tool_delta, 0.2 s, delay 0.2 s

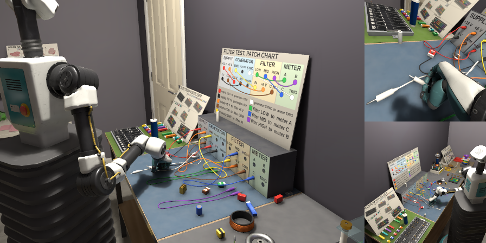R -148 642 1180, -28 95 13, 43 0 90, 0, tips 18 37 105, 19 53 107, 7 44 64, -10 41 57, -22 41 52. Base. Camera 637, -1 32 95, 100 3 0

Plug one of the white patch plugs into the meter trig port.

R502499495491499527500t500503499i500497499m500501499r500501499l500500499 B500500500
